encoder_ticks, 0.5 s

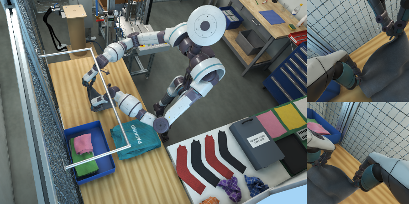R joints 45 43 -42 98 38 -64 26, 743 -234 151, 6 1 -100, 97 22 6, 0, tips 20 46 153, 31 61 154, 7 64 155. L joints 55 19 -68 88 17 -73 63, 730 -57 68, 4 0 -100, -100 2 -4, 1, tips 23 -45 154, 31 -65 156, 5 -67 155. Torso joints 569. Base. Camera 949 876 1669, -36 -44 -82, -90 39 19
2560,2534,1565,3162,2485,1325,2345,0,20,46,153,31,61,154,7,64,155,2678,2263,1273,3044,2239,1212,2763,1,23,-45,154,31,-65,156,5,-67,155,569,0,0,2048

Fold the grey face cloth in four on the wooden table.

2511,2570,1613,3252,2447,1310,2463,0,25,79,139,28,41,145,7,52,149,2693,2322,1281,3172,2244,1178,2755,0,26,-80,139,29,-41,144,6,-56,149,569,0,0,2048
